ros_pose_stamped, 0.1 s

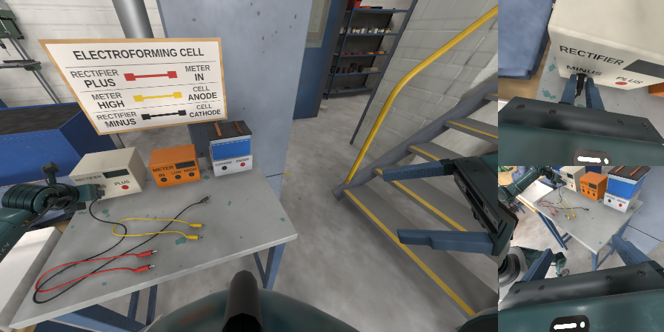R 275 -241 281, 37 77 -52, 92 -40 7, 110. L 511 515 50, 68 19 -71, 27 -96 0, 18. Base. Camera 115 -2 487, 77 -2 -63, -3 -100 0
right_pose: {position: {x: 0.2751, y: -0.2410, z: 0.2809}, orientation: {x: -0.721, y: -0.492, z: -0.423, w: 0.243}}
right_gripper: {position: 0.1100}
left_pose: {position: {x: 0.5107, y: 0.5152, z: 0.0498}, orientation: {x: -0.915, y: -0.126, z: -0.379, w: 0.053}}
left_gripper: {position: 0.0182}
base: {forward: 0.0000, left: 0.0000, turn_left: 0.000}

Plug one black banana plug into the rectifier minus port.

left_pose: {position: {x: 0.5106, y: 0.5151, z: 0.0494}, orientation: {x: -0.915, y: -0.126, z: -0.380, w: 0.053}}
left_gripper: {position: 0.0283}
